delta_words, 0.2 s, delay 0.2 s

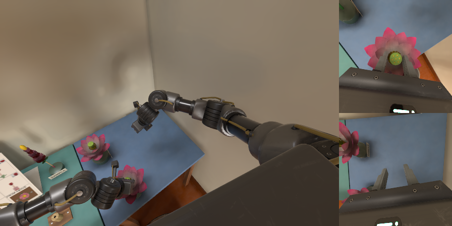R -156 671 461, -32 91 28, 65 0 76, 44. L -198 739 207, 6 90 43, 99 0 -13, 39. Base. Head -24 50. Camera 1636, 0 77 64, 100 0 0

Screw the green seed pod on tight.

R right 0 L right 1 tipnear 9 tipleft 1 B500500500 E500500
